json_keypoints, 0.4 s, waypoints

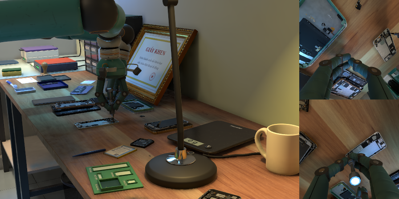R 510 -101 64, 1 0 -100, -80 60 -1, 3, tips 0 -10 145, 12 9 146, -12 12 145. L 563 42 38, -28 -12 -95, -70 -65 29, 0, tips 0 6 145, 12 -4 146, -12 -3 146. Base. Camera 71 -1256 391, 43 87 -25, 89 -45 -2
{"right": {"points": [508.9, -100.6, 183.9, 519.1, -108.1, 64.0, 500.4, -94.1, 63.8], "thumb": [0.0, -9.6, 145.0], "index": [11.5, 9.4, 145.9], "middle": [-11.5, 12.3, 145.4]}, "left": {"points": [596.7, 56.1, 151.9, 556.2, 35.0, 40.5, 570.3, 48.1, 34.7], "thumb": [0.0, 5.7, 145.1], "index": [11.5, -3.9, 146.2], "middle": [-11.5, -3.2, 146.3]}, "base": [0.0, 0.0, 0.000]}

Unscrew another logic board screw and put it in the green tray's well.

{"right": {"points": [511.4, -100.3, 181.9, 521.8, -99.1, 62.0, 502.2, -102.9, 61.9], "thumb": [0.0, 11.2, 134.1], "index": [11.5, -2.4, 140.9], "middle": [-11.5, -8.6, 135.5]}, "left": {"points": [596.9, 56.2, 152.0, 556.4, 35.1, 40.6, 570.4, 48.2, 34.8], "thumb": [0.0, 3.9, 144.4], "index": [11.5, -2.4, 145.4], "middle": [-11.5, -1.6, 145.9]}}
